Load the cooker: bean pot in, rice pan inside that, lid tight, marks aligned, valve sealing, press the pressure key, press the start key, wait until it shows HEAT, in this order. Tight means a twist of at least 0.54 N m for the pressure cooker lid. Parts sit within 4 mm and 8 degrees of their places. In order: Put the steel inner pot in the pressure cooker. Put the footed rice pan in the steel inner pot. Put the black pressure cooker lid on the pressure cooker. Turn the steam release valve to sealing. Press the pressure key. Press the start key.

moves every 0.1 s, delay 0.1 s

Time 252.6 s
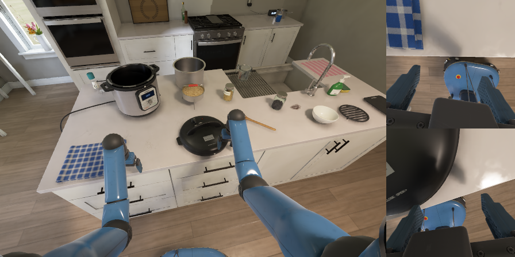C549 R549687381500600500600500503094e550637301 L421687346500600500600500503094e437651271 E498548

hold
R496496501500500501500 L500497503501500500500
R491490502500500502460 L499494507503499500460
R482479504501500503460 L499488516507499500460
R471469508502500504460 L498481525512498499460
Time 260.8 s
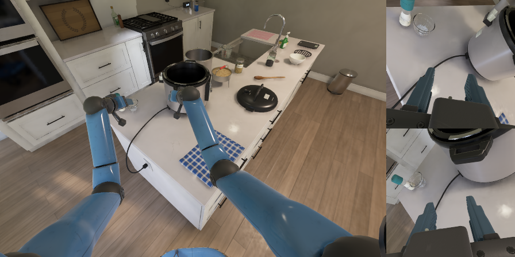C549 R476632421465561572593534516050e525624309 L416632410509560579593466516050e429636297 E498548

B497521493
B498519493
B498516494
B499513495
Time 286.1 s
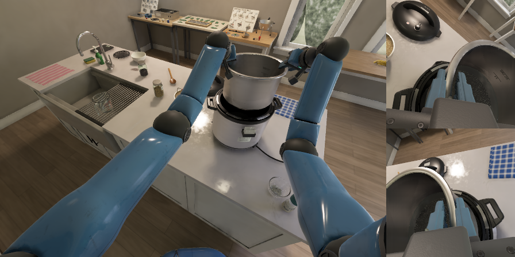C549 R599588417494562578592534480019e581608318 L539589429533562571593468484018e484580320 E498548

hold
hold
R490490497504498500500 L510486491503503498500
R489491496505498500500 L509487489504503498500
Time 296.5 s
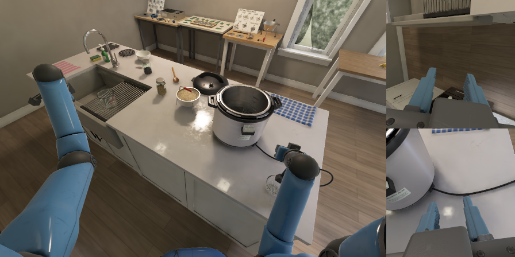C549 R597645348530565570592500460041e554656249 L356618398459581542556559442046e410612311 E498548

B479476519
B477474521
B475471523
B473469524
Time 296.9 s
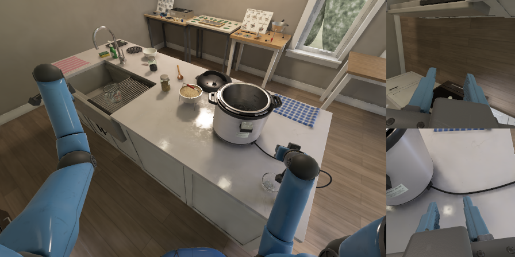C549 R597645348530565570592500460041e554656249 L356618398459581542556559442046e410612311 E498548

B471467525
B470465527
B468463529
B467461531
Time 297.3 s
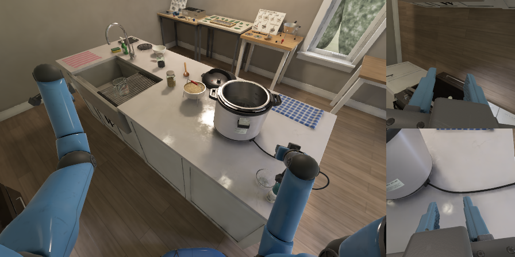C549 R597645348530565570592500460041e554656249 L356618398459581542556559442046e410612311 E498548

B465460531
B465459532
B463458533
B463457534
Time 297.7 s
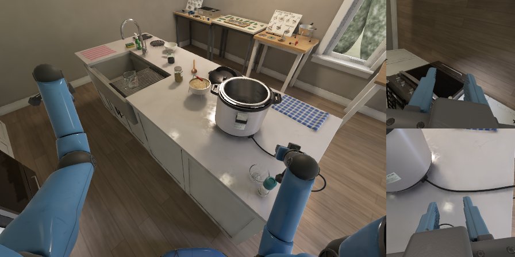C549 R597645348530565570592500460041e554656249 L356618398459581542556559442046e410612312 E498548

B462456534
B462455535
B461454536
B461454536
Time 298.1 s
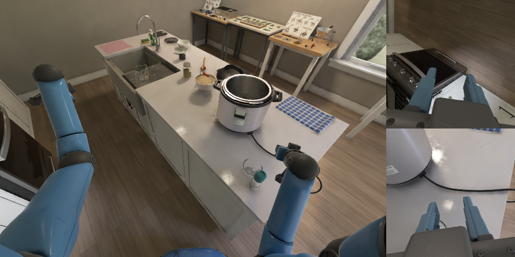C549 R597645348530565570592500460041e554656249 L356618398459581542556559442046e410612312 E498548

B460454536
B461454535
B461454535
B462455535
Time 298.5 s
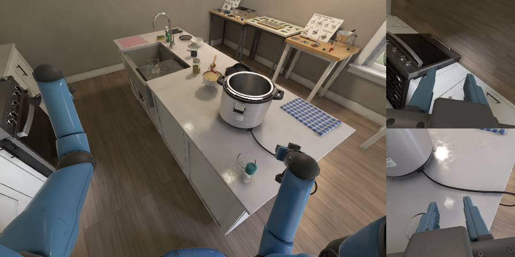C549 R597645348530565570592500460041e554656250 L356618398459581542556559442046e410612312 E498548

B462456535
B463457534
B463458533
B464458533
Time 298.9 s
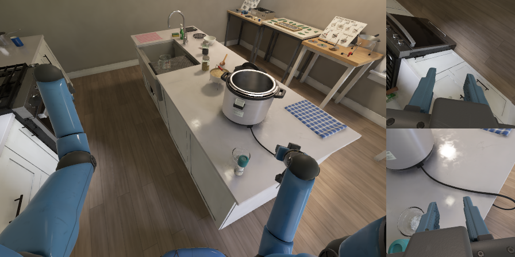C549 R597645348530565570592500460041e554656249 L356618398459581542556559442046e410612312 E498548

B465460532
B466461530
B468463529
B470464528
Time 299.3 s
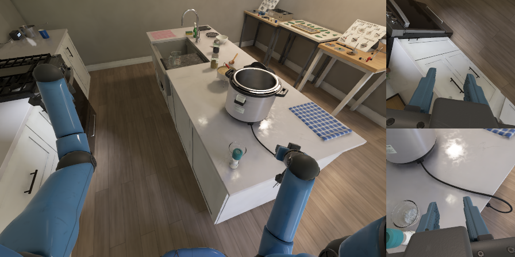C549 R597645348530565570592500460041e554657250 L356618398459581542556559442046e410612312 E498548

B471467526
B472469524
B474471523
B476473522
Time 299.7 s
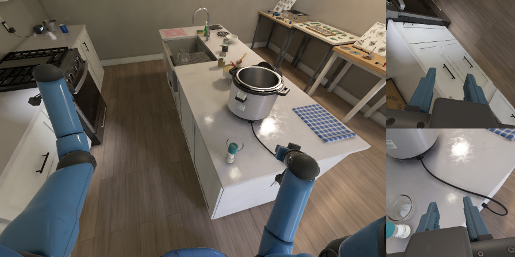C549 R597645348530565570592500460041e553656249 L356618398459581542556559442046e410612312 E498548

B478475520
B480477517
B483480515
B485483514
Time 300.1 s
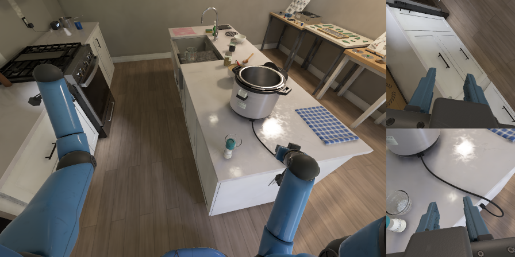C549 R597645348530565570592500460041e554657250 L356618398459581542556559442046e410612312 E498548

B487486512
B490489509
B492491507
B494494505
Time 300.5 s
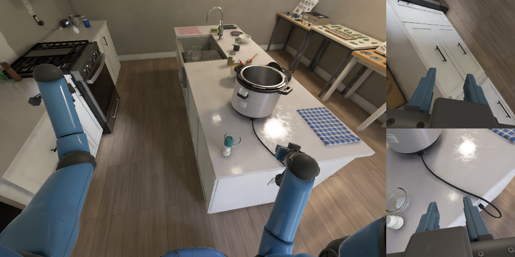C549 R597645348530565570592500460041e553657250 L356618398459581542556559442046e410612312 E498548

B497497503
B500498501
B501495500
B501491499
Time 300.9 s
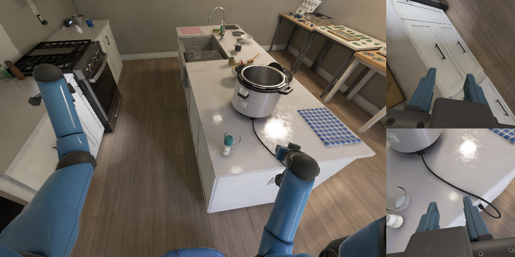C549 R597645348530565570592500460041e554657250 L356618398459581542556559442046e410612312 E498548

B502485500
B503479500
B504474500
B505469499
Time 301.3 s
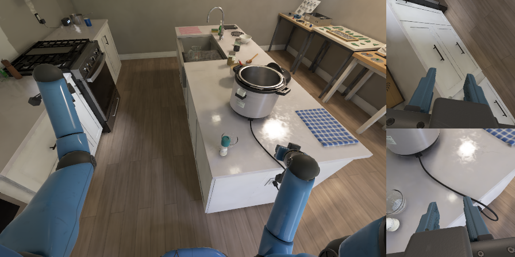C549 R597645348530565570592500460041e555656249 L357619398459581542557559442046e411612312 E498548

B506464499
B506459500
B507455500
B507451500
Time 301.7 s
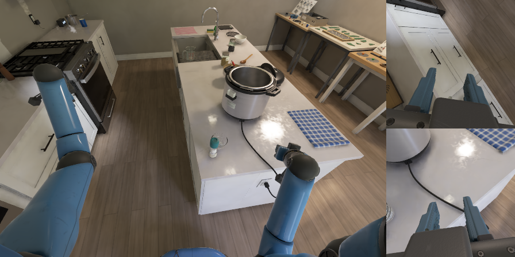C549 R597645348530565570592500460041e554656249 L356618398459581542557559442046e410612311 E498548

B508447499
B508444499
B509440499
B510437500
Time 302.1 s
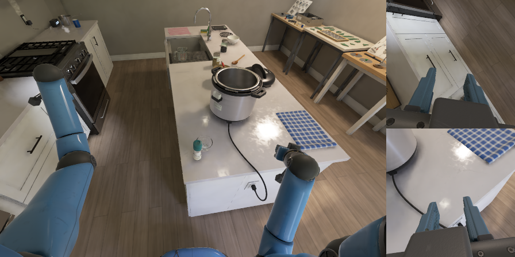C549 R597645348530565570592500460041e554657250 L356618398459581542556559442046e410612312 E498548

B510434500
B510433500
B510431499
B511429499
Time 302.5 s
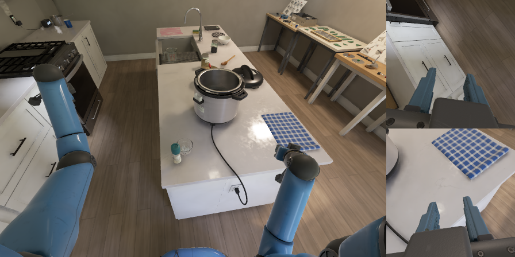C549 R597645348530565570592500460041e554656249 L356618398459581542556559442046e410612311 E498548

B511428499
B511427500
B511428500
B511428499
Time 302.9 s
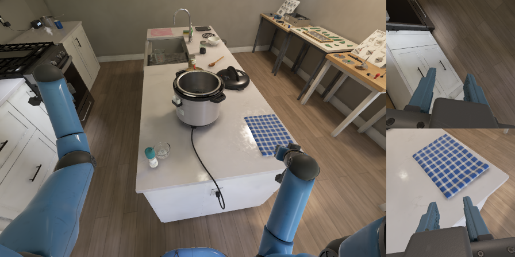C549 R597645348530565570592500460041e554656249 L356618398459581542556559442046e410612312 E498548

B511428499
B511429499
B511431499
B510432499
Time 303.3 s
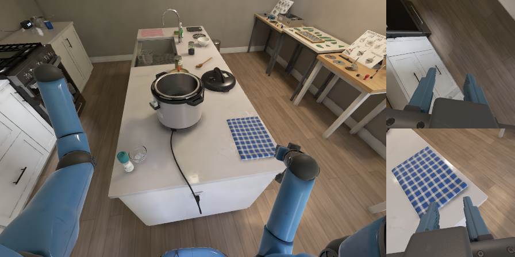C549 R597645348530565570592500460041e554656249 L356618398459581542556559442046e410612312 E498548

B510435500
B509437500
B509440500
B508443499
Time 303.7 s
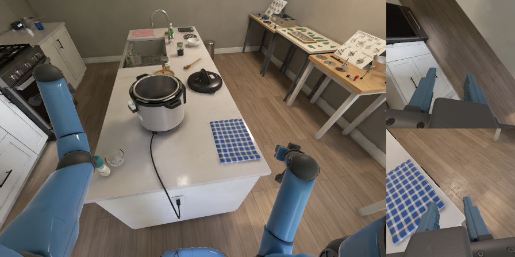C549 R597645348530565570592500460041e553656249 L356618398459581542556559442046e409612311 E498548

B508448499
B508451500
B507455500
B506459499
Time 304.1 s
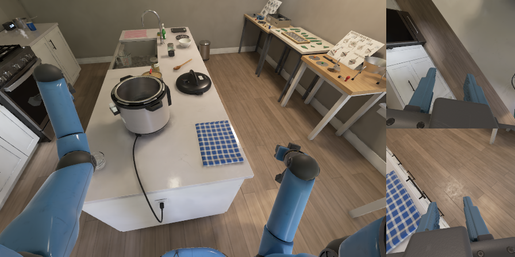C549 R597645348530565570592500460041e553656249 L356618398459581542556559442046e409612312 E498548

B505465499
B505470500
B504474500
B503479500
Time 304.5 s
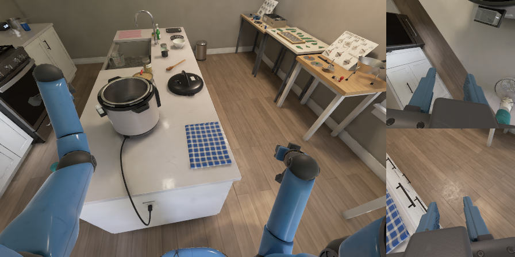C549 R597645348530565570592500460041e553656249 L356618398459581542556559442046e409612311 E498548

B502485500
B502490500
hold
B500498501
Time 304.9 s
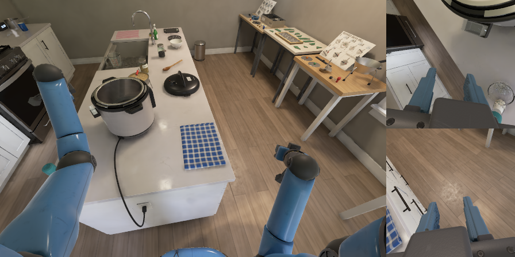C549 R597645348530565570592500460041e553656249 L356618398459581542556559442046e409612311 E498548

B500495503
B501489506
B501485508
B502480510
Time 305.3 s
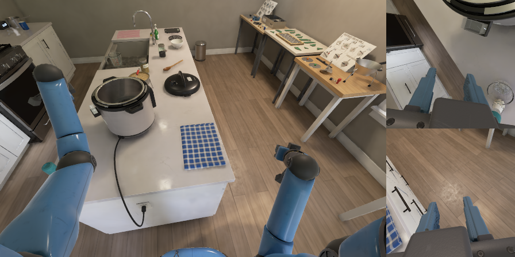C549 R597645348530564570592500460041e555657250 L357619398459581542557559442046e412612312 E498548

B502475512
B503471515
B503467517
B504463520
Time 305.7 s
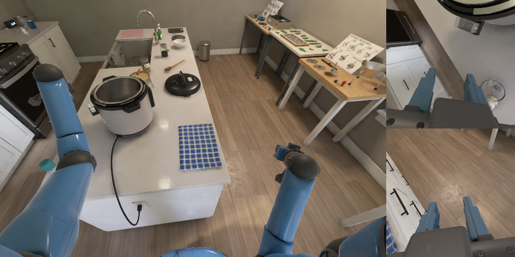C549 R597645348530565570592500460041e554656249 L356618398459581542556559442046e410612312 E498548

B504459522
B505455524
B505451525
B506448527
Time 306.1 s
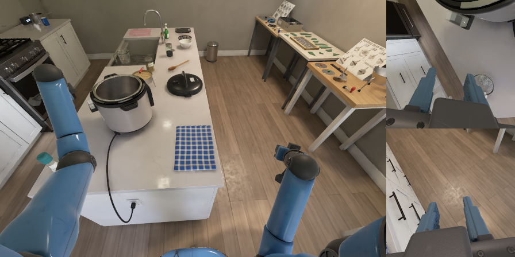C549 R597645348530565570592500460041e555656249 L356618398459581542557559442046e411612312 E498548

B506445529
B506443531
B506440532
B507438532
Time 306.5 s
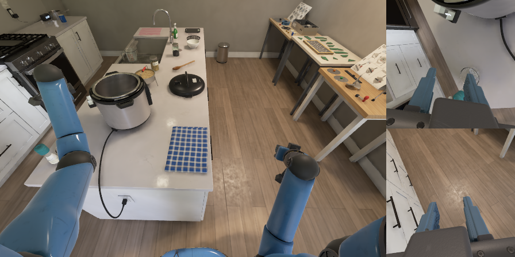C549 R597645348530565570592500460041e554656249 L356618398459581542556559442046e410612312 E498548

B508435534
B508434535
B508432536
B508431536
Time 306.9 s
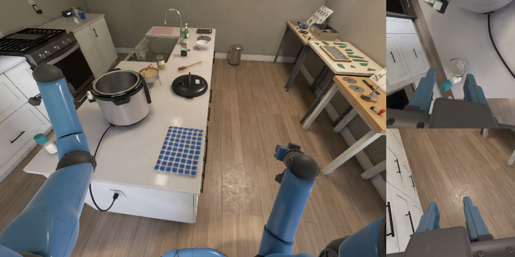C549 R597645348530565570592500460041e554657250 L356618398459581542556559442046e410612312 E498548

B508430537
B508430537
B508430537
B508430537
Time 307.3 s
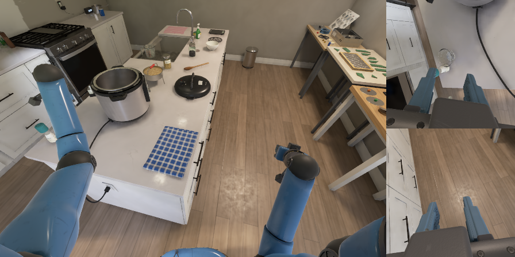C549 R597645348530565570592500460041e554656250 L356618398459581542556559442046e410612312 E498548

B508430536
B508431536
B508432536
B507433535
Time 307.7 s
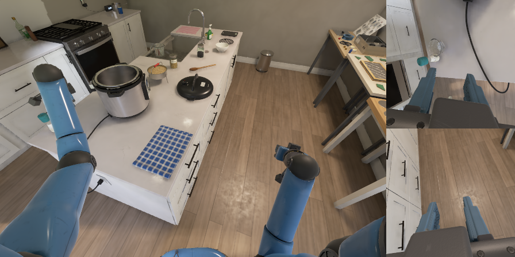C549 R597645348530565570592500460041e554656250 L356618398459581542556559442046e410612312 E498548

B507435534
B507437533
B507440532
B506442531
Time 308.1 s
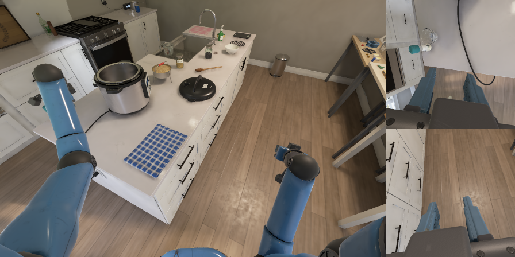C549 R597645348530565570592500460041e553657250 L356618398459581542556559442046e410612312 E498548

B506445529
B506448527
B505451525
B504455524
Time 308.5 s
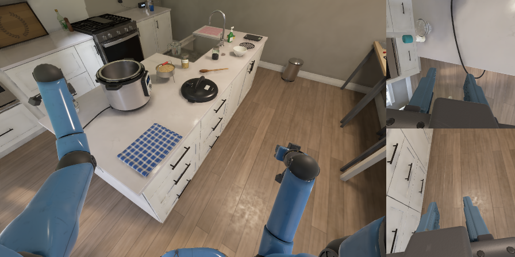C549 R597645348530565570592500460041e553656249 L356618398459581542556559442046e410612312 E498548

B504459522
B504462520
B504466517
B503471515
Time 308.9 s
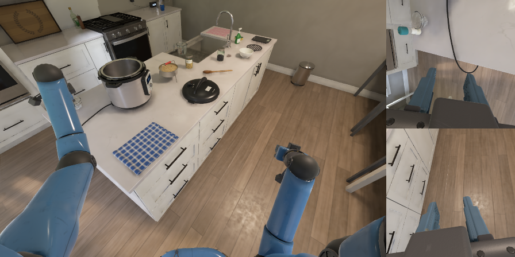C549 R597645348530565570592500460041e553656249 L356618398459581542556559442046e409612312 E498548

B502476513
B502480511
B502484508
B501489506
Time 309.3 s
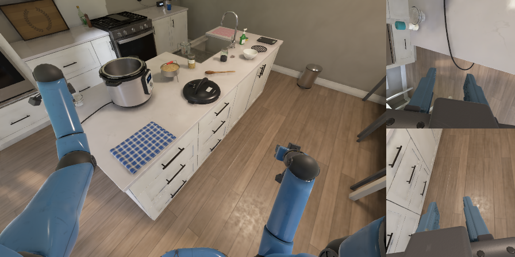C549 R597645348530565570592500460041e553656249 L356618398459581542556559442046e409612311 E498548

B500494503
hold
B501499500
B503497501
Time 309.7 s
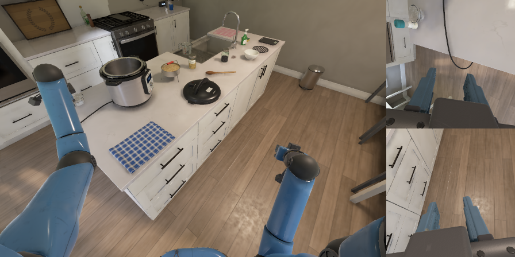C549 R597645348530565570592500460041e553656249 L356618398459581542556559442046e409612311 E498548

B506495500
B508494500
B510492500
B511490501
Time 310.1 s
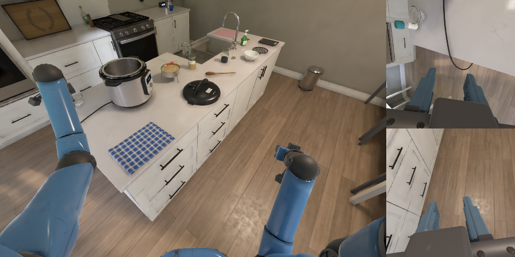C549 R597645348530565570592500460041e554657250 L356618398459581542557559442046e410612312 E498548

B513488501
B515487501
B517486500
B519485500
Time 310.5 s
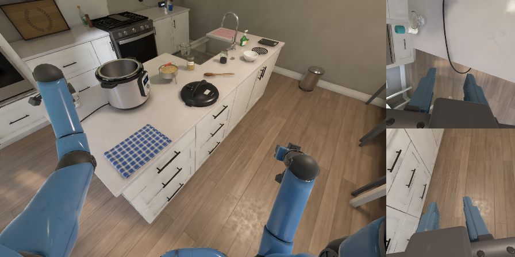C549 R597645348530565570592500460041e554657250 L356618398459581542556559442046e410612312 E498548

B521483501
B522481501
B523479501
B525478501
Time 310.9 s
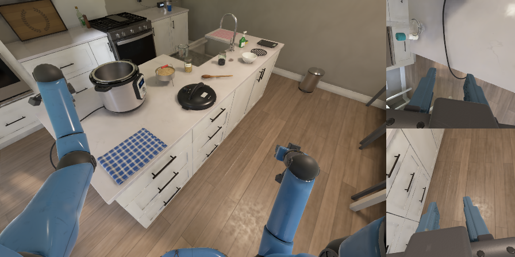C549 R597645348530565570592500460041e554656249 L356618398459581542556559442046e410612312 E498548

B527478501
B528477501
B529475501
B531474501
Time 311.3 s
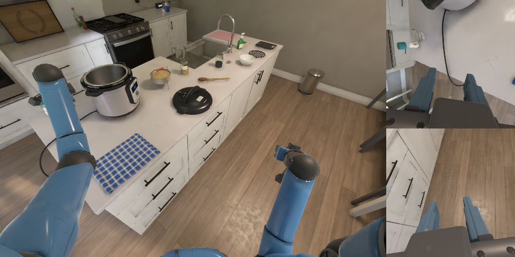C549 R597645348530565570592500460041e554657250 L356618398459581542556559442046e410612312 E498548

B532473501
B533472502
B534471502
B535471501
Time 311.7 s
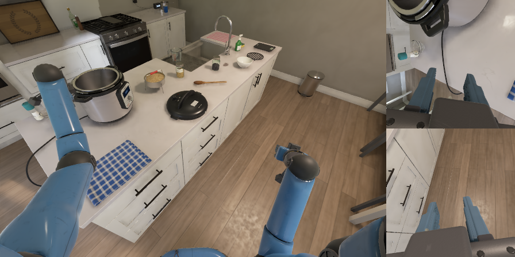C549 R597645348530565570592500460041e554656249 L356618398459581542556559442046e410612312 E498548

B535470501
B536469501
B537469502
B537469502
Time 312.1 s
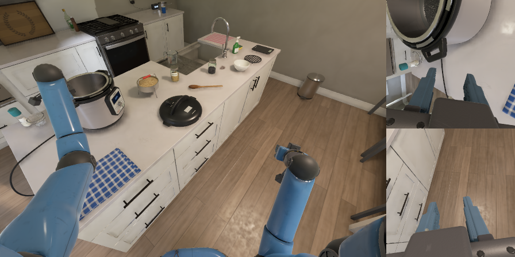C549 R597645348530565570592500460041e554656249 L356618398459581542556559442046e410612312 E498548

B537468501
B537468501
B538468502
B538468502
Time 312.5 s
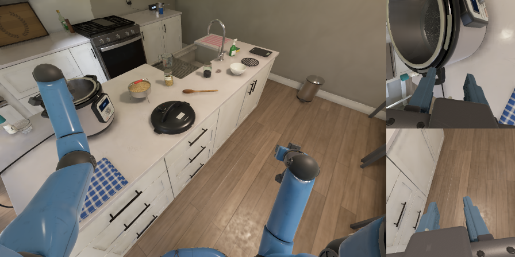C549 R597645348530565570592500460041e554656249 L356618398459581542556559442046e410612312 E498548

B538468501
B537469501
B537469501
B537469502
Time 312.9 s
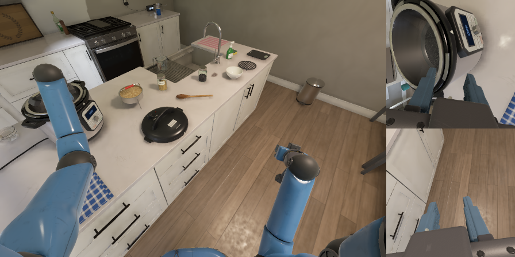C549 R597645348530565570592500460041e554656249 L356618398459581542556559442046e410612311 E498548

B536469502
B535470501
B534471501
B534472501
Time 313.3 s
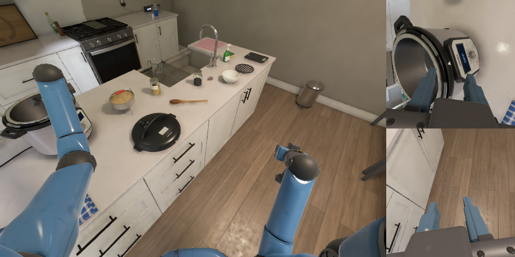C549 R597645348530565570592500460041e554656249 L356618398459581542556559442046e410612311 E498548

B533472502
B532473502
B531474501
B530475501
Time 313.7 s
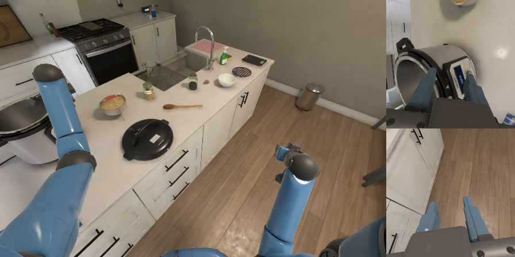C549 R597645348530565570592500460041e554656249 L356618398459581542556559442046e410612311 E498548

B528476501
B526477501
B525478501
B524480501
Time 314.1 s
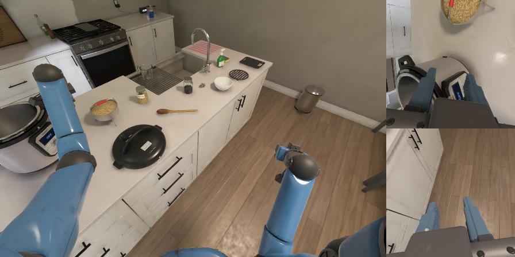C549 R597645348530565570592500460041e554656249 L356618398459581542556559442046e410612311 E498548

B522481501
B521482501
B519484501
B517486500
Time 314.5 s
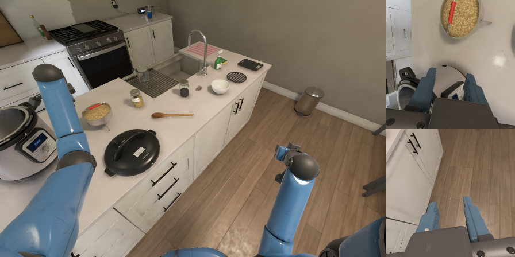C549 R597645348530565570592500460041e554656249 L356618398459581542556559442046e410612311 E498548

B515487500
B514489501
B512490501
B509492500
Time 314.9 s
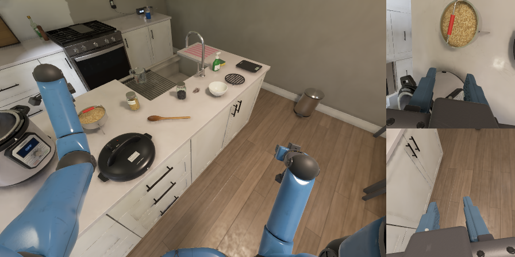C549 R597645348530565570592500460041e554656249 L356618398459581542556559442046e410612311 E498548

B507493500
B506495500
B504497500
hold
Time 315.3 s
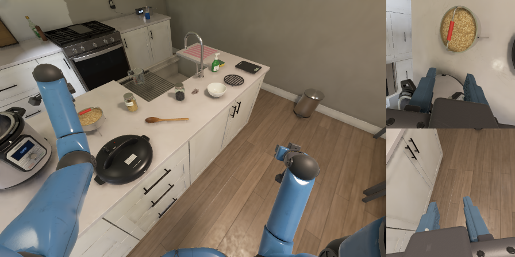C549 R597645348530565570592500460041e554656249 L356618398459581542556559442046e410612311 E498548

hold
hold
hold
hold
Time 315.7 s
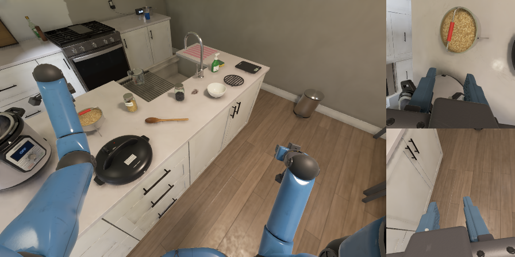C549 R597645348530565570592500460041e554656249 L356618398459581542556559442046e410612312 E498548

hold
hold
B503502500
B509508500
